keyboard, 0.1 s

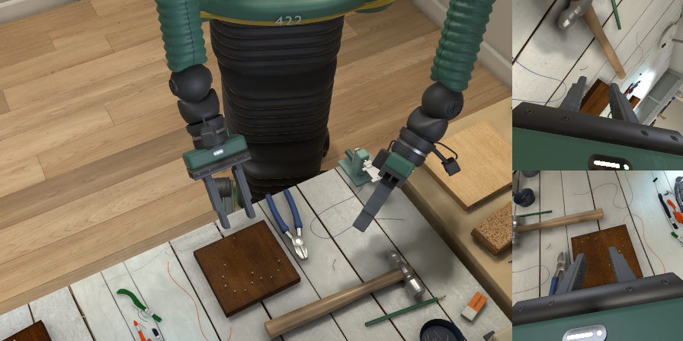R -37 907 577, 30 73 -61, -89 0 -45, 40. L 199 927 578, -50 69 -53, -31 -71 -63, 40. Camera 1780, 0 80 60, 100 0 0

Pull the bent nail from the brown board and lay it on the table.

L> d1 w1
